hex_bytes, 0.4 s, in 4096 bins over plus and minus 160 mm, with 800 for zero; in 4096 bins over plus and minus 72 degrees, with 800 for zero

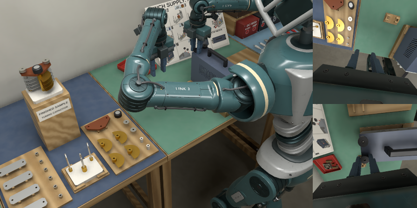R 135 810 1241, -1 100 1, 68 2 -73, 22. L -25 730 991, 0 100 0, 82 0 57, 34. Base. Camera 1001, -3 67 74, 100 4 0

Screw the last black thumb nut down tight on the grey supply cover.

8007F7801801806B6BD7B800800800800800800B16800800800
